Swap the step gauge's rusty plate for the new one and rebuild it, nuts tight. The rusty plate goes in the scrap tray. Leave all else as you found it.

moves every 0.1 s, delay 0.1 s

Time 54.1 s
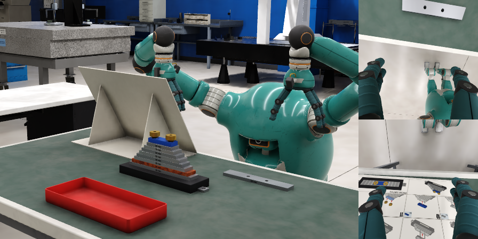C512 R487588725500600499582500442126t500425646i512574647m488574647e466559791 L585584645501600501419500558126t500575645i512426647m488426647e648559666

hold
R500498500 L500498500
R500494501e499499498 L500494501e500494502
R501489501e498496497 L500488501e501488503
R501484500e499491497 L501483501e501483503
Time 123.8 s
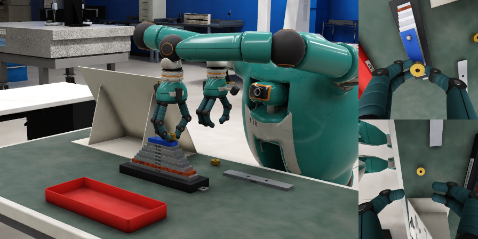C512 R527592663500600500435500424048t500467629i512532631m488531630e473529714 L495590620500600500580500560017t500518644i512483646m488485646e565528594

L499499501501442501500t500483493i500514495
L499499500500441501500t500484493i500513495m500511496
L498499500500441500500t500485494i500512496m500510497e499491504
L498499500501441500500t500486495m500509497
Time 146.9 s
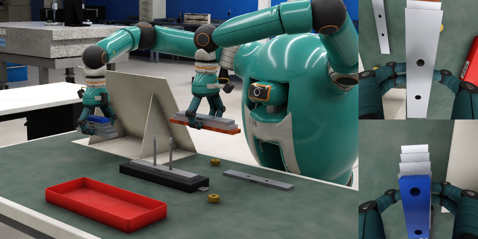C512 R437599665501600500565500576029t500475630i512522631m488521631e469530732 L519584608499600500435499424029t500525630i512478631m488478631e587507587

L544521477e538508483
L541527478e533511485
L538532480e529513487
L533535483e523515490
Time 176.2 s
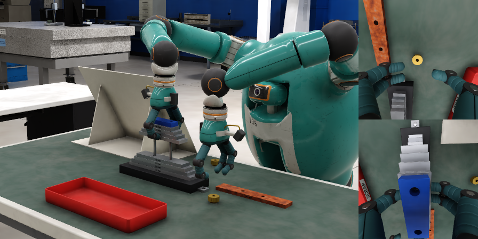C512 R489592625498600501565500576029t500475630i512521631m488521631e482523698 L521607581500600500435500424047t500533629i512469631m488469631e591522578

R500510500
R501514501
R501512501
R501512501
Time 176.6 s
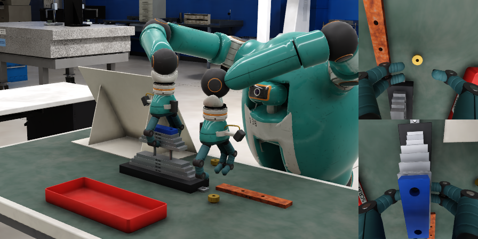C512 R488598625498600501565500576029t500475630i512521631m488521631e481526698 L521607581501600500435500424047t500533629i512469631m488469631e591522578

R501512500
R500510500
R500507500
hold
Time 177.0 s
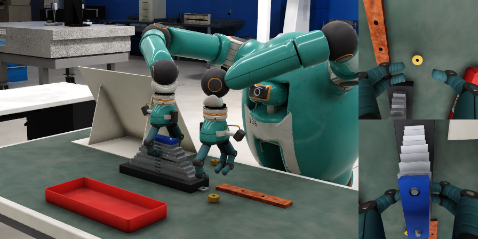C512 R488605625498600501565500576029t500475630i512521631m488521631e481530697 L521607581500600500435500424047t500533629i512469631m488469631e591522578

R501497501
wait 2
Lt500500501
Lt500505506i500495505m500495505
Lt500516514i500482514m500482514
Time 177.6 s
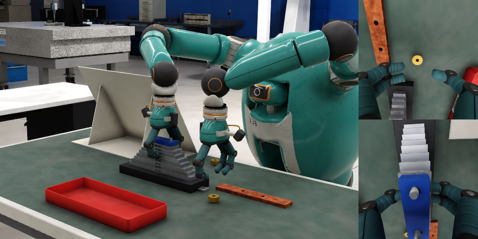C512 R488606625498600501565501576029t500475630i512521631m488521631e481530697 L521607581500600500435500424047t500533630i512468631m488468631e591522578

Lt500529516i500467516m500467516
Lt500535509i500465509m500465509
Lt500524503
Lt500514499m500490499
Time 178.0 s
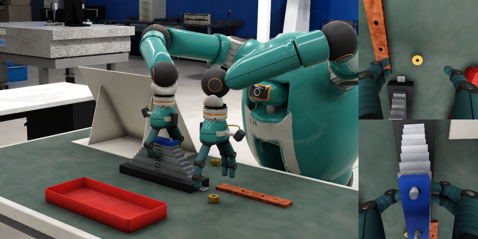C512 R488606625498600501565501576029t500475630i512521631m488521631e481530697 L521607581500600500435500424118t500567647i512432647m488432647e591522578

Lt500505499i500497500
hold
R500500500t500518490i500484492m500485493 Lt500496500i500505500m500505500
R500499500t500507497i500494498m500494498 L500501501t500488500i500512500m500513500
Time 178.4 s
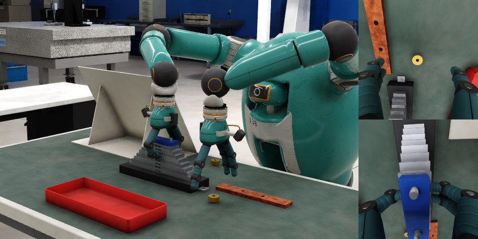C512 R488606625498600501565501576029t500475630i512521631m488521631e481530697 L521607581500600500435500424126t500575646i512426647m488426646e591522578

Rt500499500i500501500m500501500 L500503501t500488500i500512500m500512500
R500498500500500499500t500498500i500502499m500502499 L501505500t500490500i500511500m500511500
Rt500497499i500502499m500503499 L501506499t500493500i500511500m500512500
Rt500496499i500503499m500503499 L501507500501500501500t500495500i500511500m500512500
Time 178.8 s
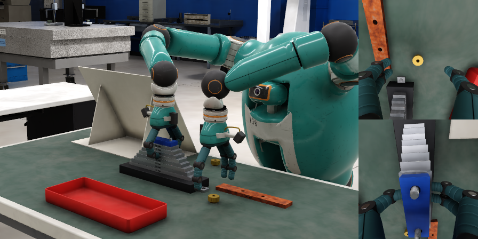C512 R488606625499600501565500576034t500473630i512524631m488524631e481531697 L521609581500600500435500424103t500561646i512441647m488441647e591523578

R500498501t500492500i500509499m500508500 L500507500t500495500i500511500m500512500
R500490501500500499500t500495500i500507500m500507500 L500508500t500494500i500511500m500512500
R500478500t500498500 L500508500t500492499i500511500m500512500
R500463500500499500500i500501500m500502500 L500509500t500491499i500512500m500512500
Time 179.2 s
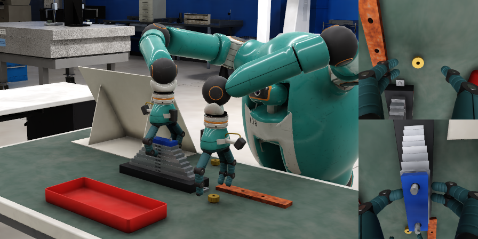C512 R488602625499600500565500576048t500466629i512531631m488531631e480530698 L522612581500600501435500424082t500554646i512455647m488456647e591525577

R501454501500495500500 L500509500t500491500i500512500m500512500
R505457503500481500500 L500508500t500491500i500512500m500512500
R509467508500465500500 L500508500t500491500i500511500m500505500
R515480514500454499500e497489511 L500507500t500490500i500505500m500505500
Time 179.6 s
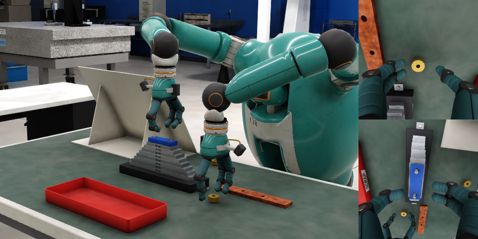C512 R490585627499600500548500588048t500467629i512531631m488532631e481522700 L522616581500600500435500424057t500543646i512468647m488470647e590527577

R520491518501449499500 L500506500t500488500i500504500
R525502522501447500500 L500505500t500488500
R527509524500446500500 L500504500t500491498i500509498m500509498
R527513525500446499500 Lt500497500i500501500m500501500
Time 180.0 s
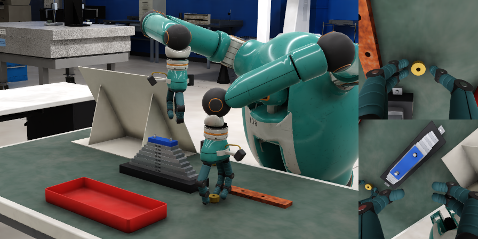C512 R500582635499600500473500596048t500467629i512531631m488532631e479519705 L522619581500600501435500424039t500529646i512474647m488474647e590528577

R527516525500447499500 Lt500499500i500499500
R528520526501447499500e493510508
R529522526501446499500e495510505
R529522525500446499500
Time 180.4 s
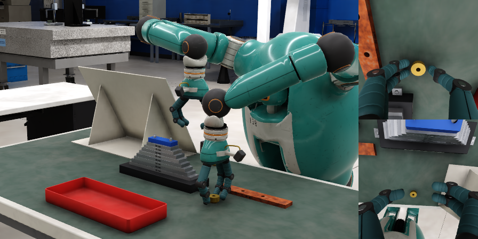C512 R512590646499600500412499547048t500467629i512531631m488532631e476524710 L522619581500600500435500424035t500527645i512475647m488475647e589529577

R527522524500447499500
R525523523500447499500
R522521520500447500500e498513497
R518517516500449500500e500509496
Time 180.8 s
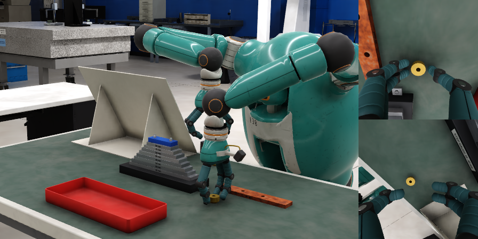C512 R523600656499600500405499468048t500467629i512531631m488532631e474530711 L522619581500600500435500424036t500527645i512474647m488475647e589529577

R513512512500455499500e500508497
R506506506500473499500
R502502502501490500500
R500499500
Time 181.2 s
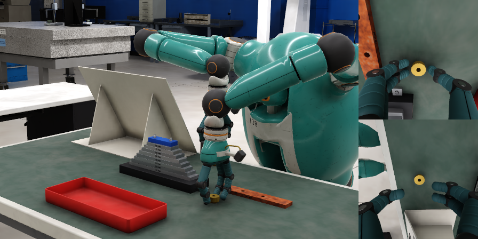C512 R528605660500600500435500424048t500467629i512531631m488532631e474534709 L522619581500600500435500424036t500527645i512474647m488475647e589529577

hold
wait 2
R499501500 L500500499
L500501499
hold
